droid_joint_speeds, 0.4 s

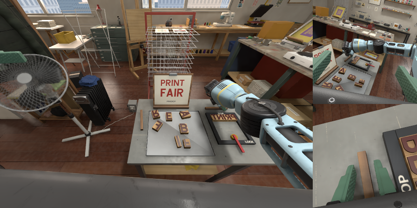R joints 91 15 -110 24 -113 79 106, 640 -423 20, 2 -63 -78, -100 -5 2, 31. L joints 38 46 41 132 -53 83 -7, 275 291 456, 36 -93 -7, -93 -36 -1, 110. Torso joints 496. Base. Camera 124 5 542, 71 4 -71, 6 -100 0

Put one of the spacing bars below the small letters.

[0.01, 0.01, 0.00, 0.02, 0.00, 0.01, 0.01, 0.93, 0.00, 0.00, 0.00, 0.00, 0.00, 0.00, 0.00, 0.00, 0.000, 0.000, 0.000, 0.000]
